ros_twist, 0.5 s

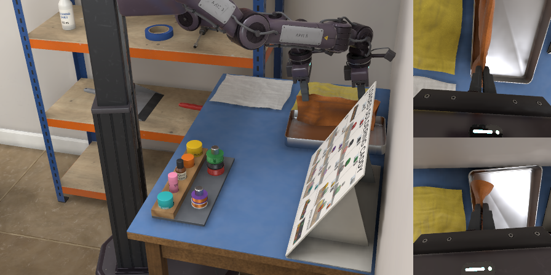R 635 -22 881, 15 -3 -99, -23 -97 0, 2. L 471 18 880, 15 -3 -99, -23 -97 0, 2. Base. Camera 196 -1566 1755, -2 84 -54, 100 -1 -4

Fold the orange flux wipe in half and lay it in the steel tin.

right_twist: {linear: {x: -0.009, y: -0.039, z: -0.036}, angular: {x: 0.00, y: 0.00, z: 0.00}}
right_gripper: {position: 0.003}
left_twist: {linear: {x: -0.011, y: -0.040, z: -0.036}, angular: {x: 0.00, y: 0.00, z: 0.00}}
left_gripper: {position: 0.003}
cmd_vel: {linear: {x: 0.000, y: 0.000}, angular: {z: 0.000}}
